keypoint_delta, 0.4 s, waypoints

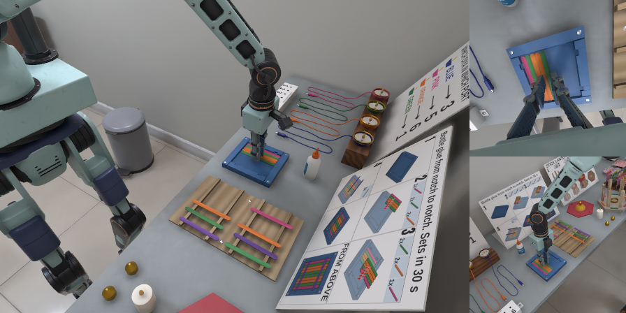R 88 571 614, 5 100 8, -51 10 -85, 14. Base. Camera 606, 2 69 72, 100 -3 0

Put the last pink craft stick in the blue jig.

R504482477497502497497501497 B500500500
